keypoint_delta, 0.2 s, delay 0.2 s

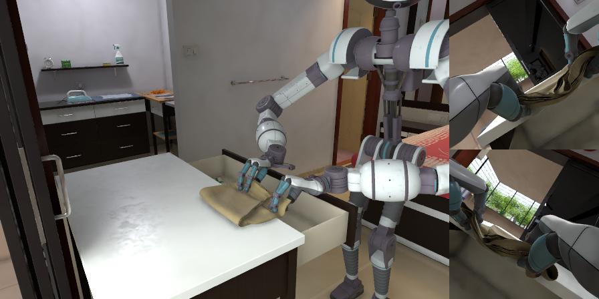R 66 515 1114, -49 68 -55, -45 -74 -50, 4, tips 22 42 154, 32 66 156, 6 68 155. L 157 519 965, -68 67 -29, 61 74 27, 0, tips 22 -45 154, 31 -63 155, 5 -63 155. Base. Camera 1394, -1 30 95, 100 3 0

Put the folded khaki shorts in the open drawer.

R498473498503504503506511507t504538484i496474488m501487494 L499473500507506502506507502t504460482i496525488m502512493 B500500500
